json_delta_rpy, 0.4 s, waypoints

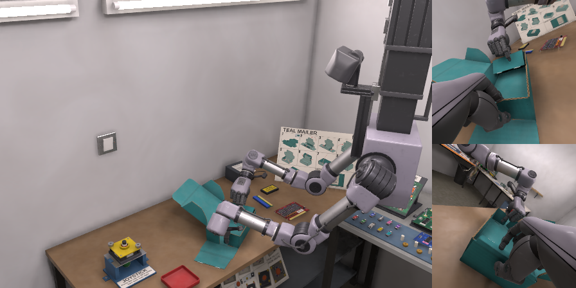R 560 -108 66, 2 23 -97, 7 97 23, 12, tips 15 27 123, 22 64 123, 5 44 70, -11 40 62, -27 37 56. L 560 101 33, -11 -23 -97, -39 91 -17, 0, tips 13 -38 124, 21 -49 125, 5 -45 63, -12 -43 56, -28 -40 50. Base. Camera 149 1513 1119, 29 -87 -40, -95 -32 2

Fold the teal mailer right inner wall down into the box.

{"right": {"position": {"x": -1.5, "y": -4.2, "z": -9.6}, "rotation": {"roll": -5.1, "pitch": 0.4, "yaw": 0.0}, "grip": 0.01, "thumb": {"thumb_x": 0.0, "thumb_y": 12.7, "thumb_z": -2.3}, "index": {"index_x": -1.0, "index_y": -8.5, "index_z": -2.0}, "middle": {"middle_x": 0.0, "middle_y": 0.0, "middle_z": -4.1}, "ring": {"ring_x": 0.0, "ring_y": 1.0, "ring_z": -3.6}, "little": {"little_x": 0.0, "little_y": 1.0, "little_z": -3.1}}, "left": {"position": {"x": -1.3, "y": -1.6, "z": -1.7}, "rotation": {"roll": 0.1, "pitch": 0.2, "yaw": -0.2}, "thumb": {"thumb_x": 8.9, "thumb_y": -16.8, "thumb_z": -6.9}, "index": {"index_x": -1.0, "index_y": 18.0, "index_z": -9.0}, "middle": {"middle_x": 0.0, "middle_y": 0.2, "middle_z": 0.5}, "ring": {"ring_x": 0.2, "ring_y": 0.8, "ring_z": 0.2}, "little": {"little_x": 0.4, "little_y": 0.6, "little_z": 0.6}}}
